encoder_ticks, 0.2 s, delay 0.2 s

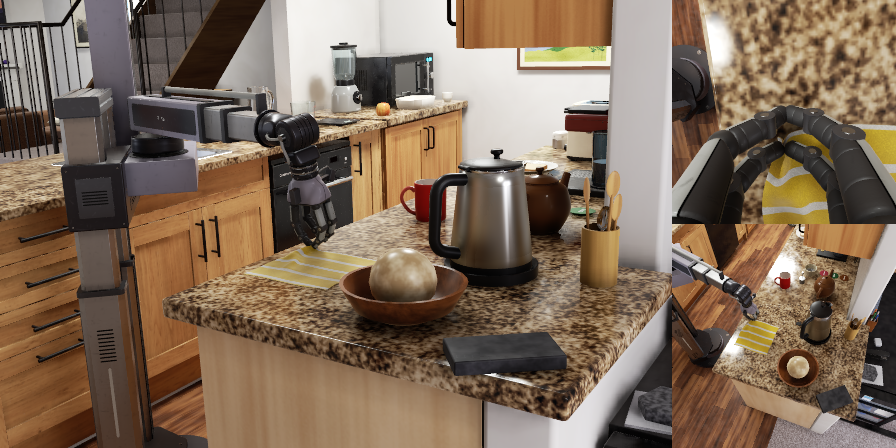R joints 60 72 109 10 -93 -13, 409 -544 946, 13 13 -98, 68 -73 0, 0, tips 18 -2 147, 18 7 147, -18 7 147, -18 -7 147. Torso joints 858. Camera 201 -2191 1405, 15 96 -25, 99 -16 -4
2736,72,109,2165,994,1900,0,18,-2,147,18,7,147,-18,7,147,-18,-7,147,858

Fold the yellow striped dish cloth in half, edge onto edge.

2808,92,129,2352,920,1849,0,18,28,126,18,-37,115,-18,-34,116,-18,34,116,858
